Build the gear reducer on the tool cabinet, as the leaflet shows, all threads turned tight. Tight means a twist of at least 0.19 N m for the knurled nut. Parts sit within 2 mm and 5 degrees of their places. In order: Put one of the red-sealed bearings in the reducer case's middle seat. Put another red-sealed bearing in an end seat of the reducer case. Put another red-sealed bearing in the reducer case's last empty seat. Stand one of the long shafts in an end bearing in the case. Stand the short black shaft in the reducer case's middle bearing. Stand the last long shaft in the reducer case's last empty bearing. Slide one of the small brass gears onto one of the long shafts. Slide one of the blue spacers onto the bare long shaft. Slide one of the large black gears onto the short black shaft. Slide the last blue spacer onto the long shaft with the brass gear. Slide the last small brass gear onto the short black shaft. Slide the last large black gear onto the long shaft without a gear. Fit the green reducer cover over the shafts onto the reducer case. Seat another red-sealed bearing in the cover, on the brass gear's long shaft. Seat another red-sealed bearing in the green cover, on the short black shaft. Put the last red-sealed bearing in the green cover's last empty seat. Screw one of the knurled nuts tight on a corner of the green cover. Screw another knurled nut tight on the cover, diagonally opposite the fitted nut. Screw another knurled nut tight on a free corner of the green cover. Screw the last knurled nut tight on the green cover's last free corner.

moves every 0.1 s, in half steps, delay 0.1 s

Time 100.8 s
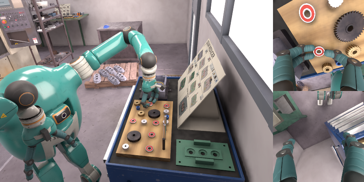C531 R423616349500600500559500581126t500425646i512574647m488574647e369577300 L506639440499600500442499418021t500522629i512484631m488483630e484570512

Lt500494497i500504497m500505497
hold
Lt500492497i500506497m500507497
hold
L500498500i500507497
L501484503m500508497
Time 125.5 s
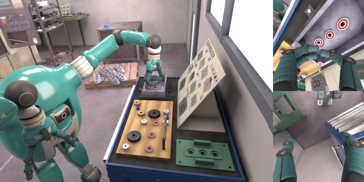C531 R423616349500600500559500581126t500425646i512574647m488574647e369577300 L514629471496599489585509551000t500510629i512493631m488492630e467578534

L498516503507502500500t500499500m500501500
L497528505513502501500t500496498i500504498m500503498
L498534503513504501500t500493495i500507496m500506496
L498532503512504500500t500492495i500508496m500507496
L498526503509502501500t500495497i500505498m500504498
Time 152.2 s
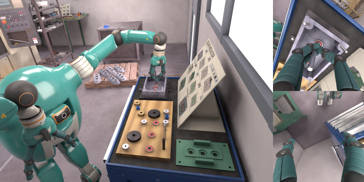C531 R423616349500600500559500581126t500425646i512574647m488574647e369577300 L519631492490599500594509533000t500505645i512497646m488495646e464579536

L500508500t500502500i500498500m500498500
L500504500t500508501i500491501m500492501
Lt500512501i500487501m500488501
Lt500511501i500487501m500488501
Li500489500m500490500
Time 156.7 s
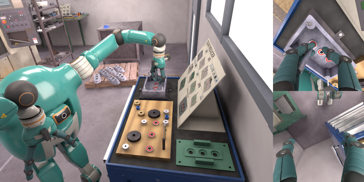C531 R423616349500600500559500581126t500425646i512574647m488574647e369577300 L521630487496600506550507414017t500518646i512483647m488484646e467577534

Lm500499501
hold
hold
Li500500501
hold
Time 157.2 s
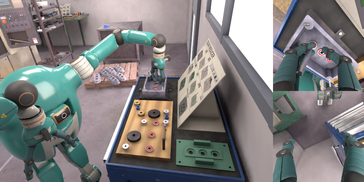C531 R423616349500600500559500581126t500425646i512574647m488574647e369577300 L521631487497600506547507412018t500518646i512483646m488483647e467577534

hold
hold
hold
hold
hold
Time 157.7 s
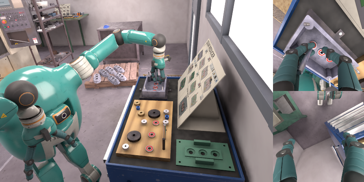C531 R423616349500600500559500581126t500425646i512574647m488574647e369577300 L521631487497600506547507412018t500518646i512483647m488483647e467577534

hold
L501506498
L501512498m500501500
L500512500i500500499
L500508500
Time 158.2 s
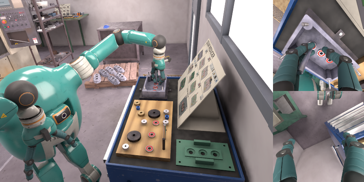C531 R423616349500600500559500581126t500425646i512574647m488574647e369577300 L521633487497600506547507412018t500518646i512483647m488483647e467577534

L500506500
Le502508501
hold
Lm500500499
hold
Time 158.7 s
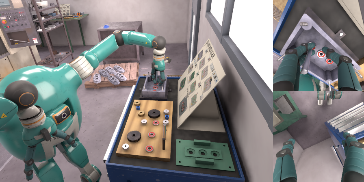C531 R423616349500600500559500581126t500425646i512574647m488574647e369577300 L521634487497600506547507412018t500518646i512483646m488483647e467578534

hold
hold
Lm500499500
Li500500501
L499500502
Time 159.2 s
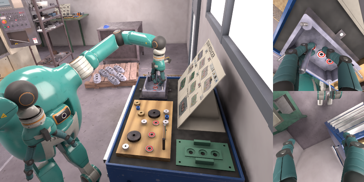C531 R423616349500600500559500581126t500425646i512574647m488574647e369577300 L521634487497600506547507412018t500518646i512483646m488483646e467578534

L499502502
L499504502i500501500m500500501
L499508502
L500508500
L500506500
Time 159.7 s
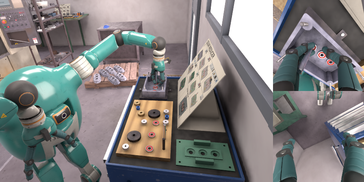C531 R423616349500600500559500581126t500425646i512574647m488574647e369577300 L521635488497600506547507412018t500518646i512483647m488483647e467579534

hold
hold
hold
L497502501
Lm500499500
L500502504
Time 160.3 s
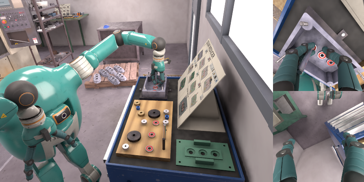C531 R423616349500600500559500581126t500425646i512574647m488574647e369577300 L521635488497600506547507412017t500518646i512484647m488484647e466579534

L501500506
L498500506i500499500
L495500504m500498500
L497500505
L501500506i500498500
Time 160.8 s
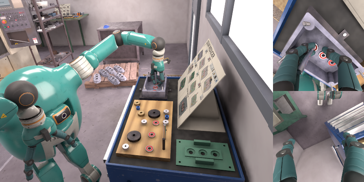C531 R423616349500600500559500581126t500425646i512574647m488574647e369577300 L520635489497600506547507412017t500518646i512484646m488484646e466579535

L500500504m500497501
L495500504
L497500505
Lm500497501
hold
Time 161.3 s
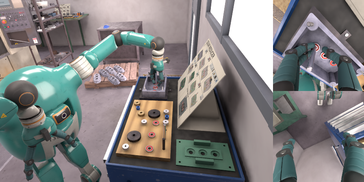C531 R423616349500600500559500581126t500425646i512574647m488574647e369577300 L520635490497600506547507412018t500518646i512483646m488482647e465579535

L500500500
Lm500499500
hold
Lm500501500
hold
Lm500502500
hold
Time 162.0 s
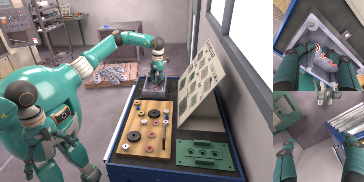C531 R423616349500600500559500581126t500425646i512574647m488574647e369577300 L520635490497600506547507412019t500518646i512483646m488482647e465579536

L500496500
L500478500
L500454500
L500426500
L500406500
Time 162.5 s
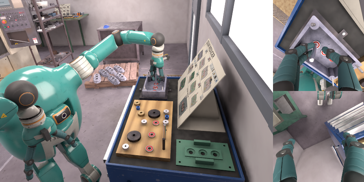C531 R423616349500600500559500581126t500425646i512574647m488574647e369577300 L520628490497600506547507412018t500518646i512483646m488483647e465579535

L499400490
L500406474502500501500t500501500m500499500
L498430441
L497460412
L495482397
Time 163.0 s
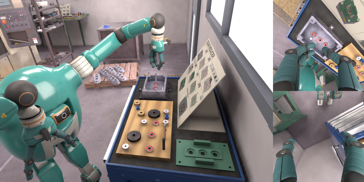C531 R423616349500600500559500581126t500425646i512574647m488574647e369577300 L519605481496600506547507412019t500519646i512483646m488482647e471574529

L496496392e541466441
L496506392503500499500e537462436
L496508392501498498500e535464432
L494510391500498500500e534474429
L495510394
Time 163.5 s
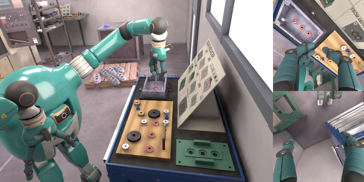C531 R423616349500600500559500581126t500425646i512574647m488574647e369577300 L518605451497600508548509413020t500519646i512483646m488482647e482564512

L495510394500500500500
L496508392
L496510392
L496510392500498500500
L496510392e511486402
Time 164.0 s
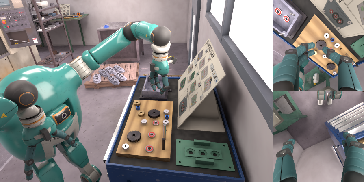C531 R423616349500600500559500581126t500425646i512574647m488574647e369577300 L516608422497600509548509413020t500519646i512483646m488482647e490559489

L496510392501500498500
L495508394
L495510394
L496510392
L496512392500498500500
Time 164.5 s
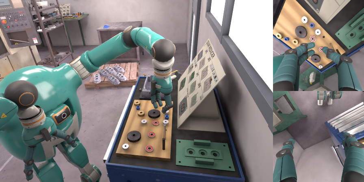C531 R423616349500600500559500581126t500425646i512574647m488574647e369577300 L515611393497599510549510413020t500519646i512483646m488482647e491558461

L495516397
L496520407
L497526434499500497500
L500530464
L501518487
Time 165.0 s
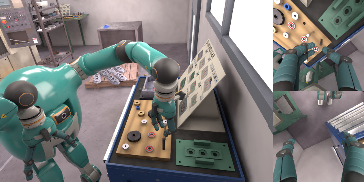C531 R423616349500600500559500581126t500425646i512574647m488574647e369577300 L513616370498599511549510414020t500519646i512483646m488482647e485565433

L501506498
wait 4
L500500500
hold
hold
L500520500
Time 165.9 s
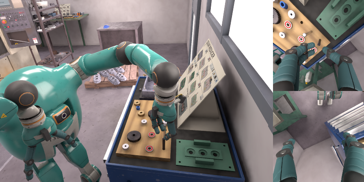C531 R423616349500600500559500581126t500425646i512574647m488574647e369577300 L513618369498599510549510414020t500519646i512483646m488482647e485566432

L501540498
L501554498
L500554500
L500546500
L500530500
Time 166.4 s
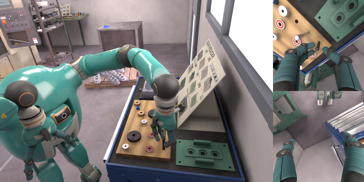C531 R423616349500600500559500581126t500425646i512574647m488574647e369577300 L513628369498599510549510414020t500519646i512483646m488482647e487570433

L498516499
hold
hold
Lt500495500i500503501m500505500
Lt500494500i500504501m500506500
Lt500494500i500505500
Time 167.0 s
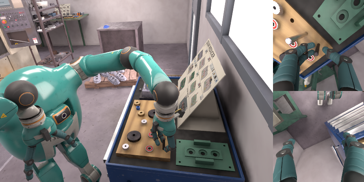C531 R423616349500600500559500581126t500425646i512574647m488574647e369577300 L513632369498599510549510414018t500518646i512483646m488483647e488572433

Lt500494500i500506500m500506500
Lt500494500i500506500m500506500
Lt500494500i500506500m500506500
Li500502499m500506499
Lt500497498i500504498m500502499
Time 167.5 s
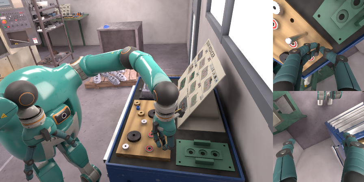C531 R423616349500600500559500581126t500425646i512574647m488574647e369577300 L513632369498599510549510414002t500510646i512489648m488492647e488572433

Lt500495497i500506497m500502498
hold
Lt500494498i500508498m500503499
L500496500
L500478500
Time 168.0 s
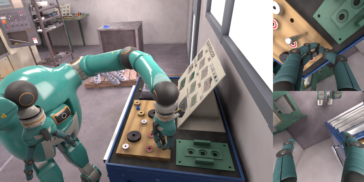C531 R423616349500600500559500581126t500425646i512574647m488574647e369577300 L513632369498599510549510414000t500508645i512489647m488495645e488572433

L500454500i500508497
L500426500
L500410504
L500408522
L501422546e498452539
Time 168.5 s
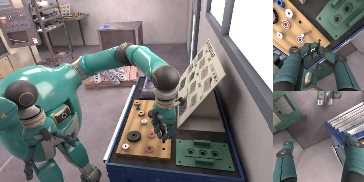C531 R423616349500600500559500581126t500425646i512574647m488574647e369577300 L513618369498599510549510414000t500508646i512490648m488497645e485567432

L501452577
L500484600
L500506607
L500510607
L498512606
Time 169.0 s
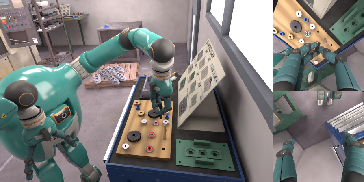C531 R423616349500600500559500581126t500425646i512574647m488574647e369577300 L514607390498599510549509414000t500508646i512490648m488497645e489557454

L498514606
L501514605
L501516605e490506601
L501514605
L499514604
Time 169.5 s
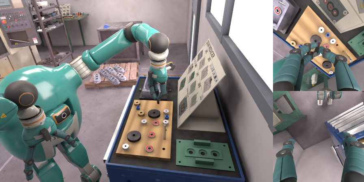C531 R423616349500600500559500581126t500425646i512574647m488574647e369577300 L514611419498600510549509414000t500508646i512490648m488497645e490559484

L498514606
L498514606
L501514605
L501514605
L499514604501500498500
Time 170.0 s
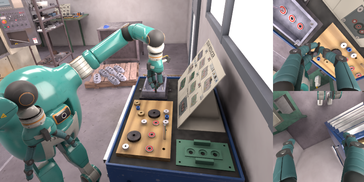C531 R423616349500600500559500581126t500425646i512574647m488574647e369577300 L514615448498600510549510414000t500508646i512490648m488497645e484565510

L500514603
L500520600
L501524591
L500530562
L500530533
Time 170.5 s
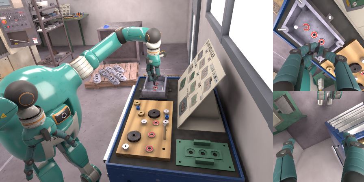C531 R423616349500600500559500581126t500425646i512574647m488574647e369577300 L514620475498600510549509414000t500508646i512490648m488497645e471574529

L501520513
hold
hold
hold
hold
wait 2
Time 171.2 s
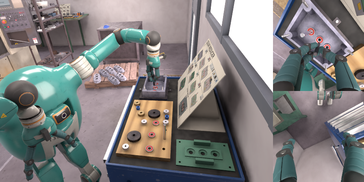C531 R423616349500600500559500581126t500425646i512574647m488574647e369577300 L514624480498599510549510414000t500508646i512490648m488497645e468576532

L505512503
L513524506
L510526507
L503520502
hold
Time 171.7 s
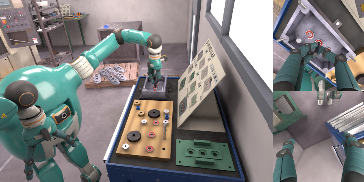C531 R423616349500600500559500581126t500425646i512574647m488574647e369577300 L516629481498599510549510414000t500508646i512490648m488497645e468576532

hold
L500500500
hold
hold
L500506500
